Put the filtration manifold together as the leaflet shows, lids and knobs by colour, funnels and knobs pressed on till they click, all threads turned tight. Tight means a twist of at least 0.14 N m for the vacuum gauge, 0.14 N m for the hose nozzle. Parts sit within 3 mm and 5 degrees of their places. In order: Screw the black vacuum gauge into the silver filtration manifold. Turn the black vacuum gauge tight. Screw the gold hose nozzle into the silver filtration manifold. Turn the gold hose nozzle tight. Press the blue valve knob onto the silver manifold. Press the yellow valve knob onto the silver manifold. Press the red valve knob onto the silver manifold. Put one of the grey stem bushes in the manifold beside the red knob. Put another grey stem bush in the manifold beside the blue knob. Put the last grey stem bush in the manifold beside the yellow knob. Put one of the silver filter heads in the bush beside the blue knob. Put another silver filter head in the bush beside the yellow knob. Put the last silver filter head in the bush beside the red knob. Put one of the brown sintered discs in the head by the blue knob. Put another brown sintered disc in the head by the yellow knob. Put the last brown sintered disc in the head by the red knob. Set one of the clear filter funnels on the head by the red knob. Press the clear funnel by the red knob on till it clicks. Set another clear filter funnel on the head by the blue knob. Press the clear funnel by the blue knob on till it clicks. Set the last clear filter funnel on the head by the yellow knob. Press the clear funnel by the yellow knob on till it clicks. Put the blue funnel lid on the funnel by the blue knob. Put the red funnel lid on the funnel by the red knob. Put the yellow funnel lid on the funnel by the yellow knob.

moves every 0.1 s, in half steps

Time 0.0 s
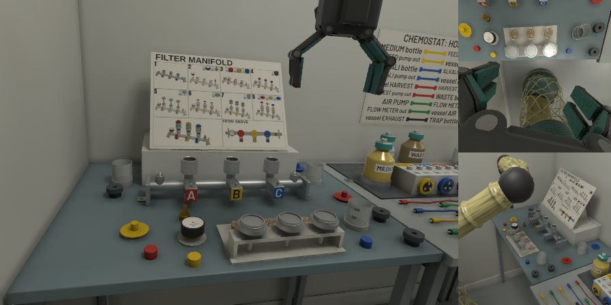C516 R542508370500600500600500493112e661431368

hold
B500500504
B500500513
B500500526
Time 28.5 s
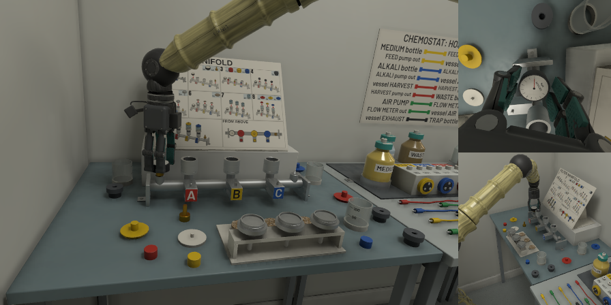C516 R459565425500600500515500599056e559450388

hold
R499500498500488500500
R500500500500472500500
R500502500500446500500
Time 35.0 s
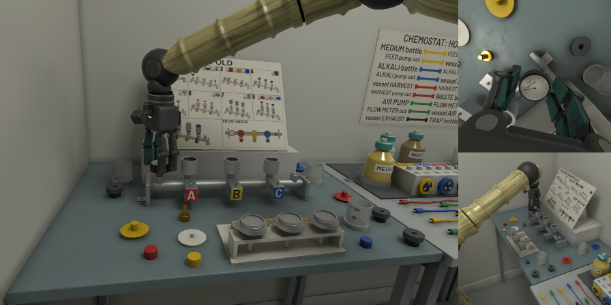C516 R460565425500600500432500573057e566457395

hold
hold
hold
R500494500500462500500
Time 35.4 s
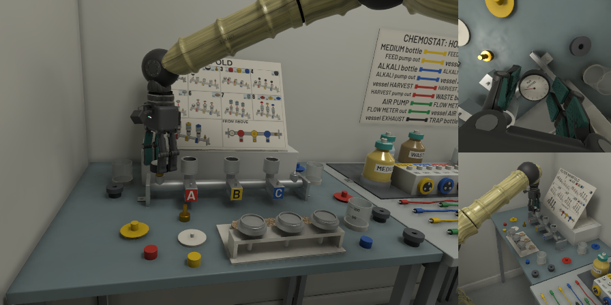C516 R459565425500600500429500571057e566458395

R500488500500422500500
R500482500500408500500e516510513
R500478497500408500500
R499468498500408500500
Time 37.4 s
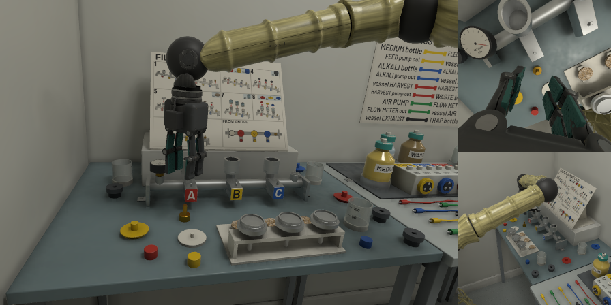C516 R478560402500600500590500457044e594469411

R510540490500410500500
R507540492500408500500
R503536495500414500500
R502532496500448500500
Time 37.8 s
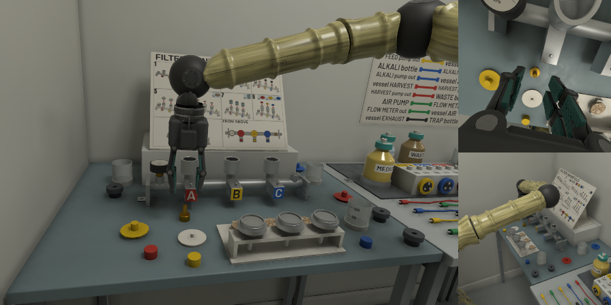C516 R480568401500600500598500519044e596476413

R502526499500482500500
R500520500
R499512498
R499506498
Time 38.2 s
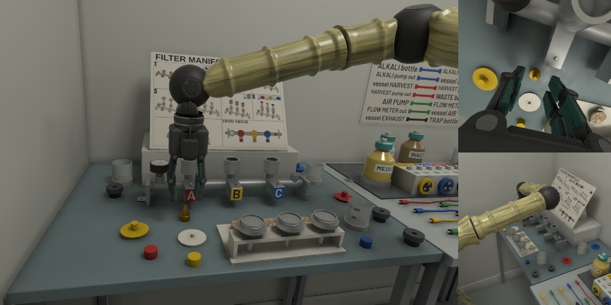C516 R480572401500600500597500523044e595479414

hold
hold
hold
R500518500
R500538500
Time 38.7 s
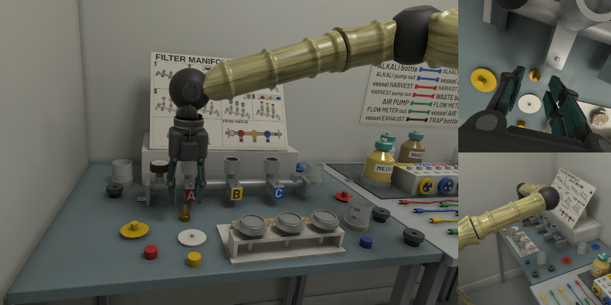C516 R480575401500600500597500522044e595480414

R500550500
R498550501
R500538500
R502524499
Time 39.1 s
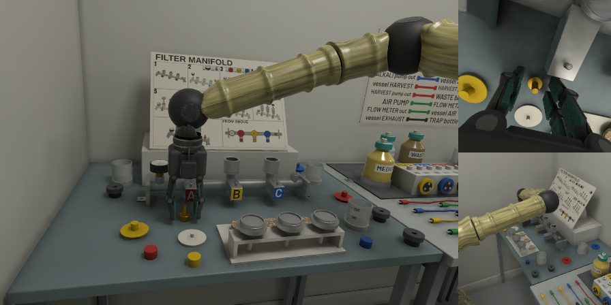C516 R480585401500600500597500522044e593485414

R500512500
hold
hold
R500498500502500499471
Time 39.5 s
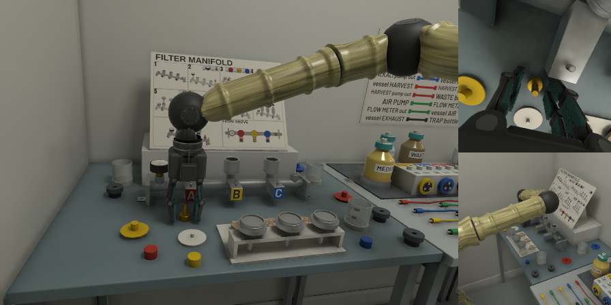C516 R480586401500600500597500522044e593486414

hold
R499500498500500500500
hold
hold
hold
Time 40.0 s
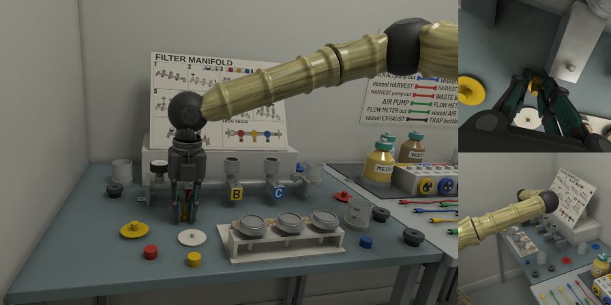C516 R480585401500600500597500522022e592485414

R500484500500500500491
R502464499
R502434499
R504414502
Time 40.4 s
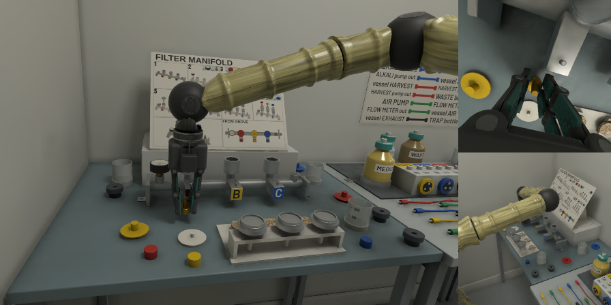C516 R480578401500600500597500522022e594481414

R521410514500494500500
R544418526499484498500
R567436539499476498500
R580452549500470500500
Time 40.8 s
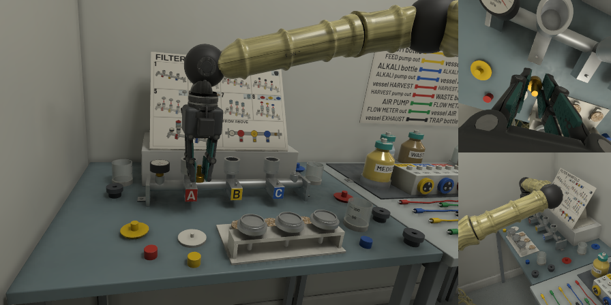C516 R489560407500600500594500533022e606472415

R584464553500468500500
R588468555499468498500
R589478554500466497500
R588486555500466497500
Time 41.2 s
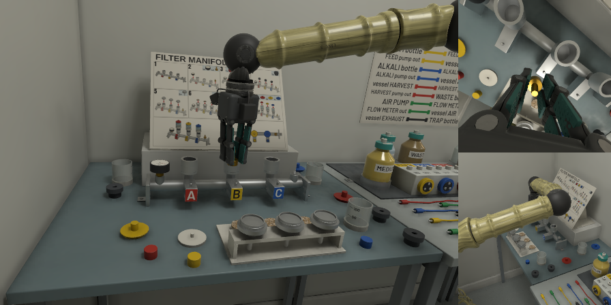C516 R508554418500600500583500555022e627471416

R591492555499468498500
R592494557500468500500
R592496557500468500500e589518495
R591498555502466499500e585522494
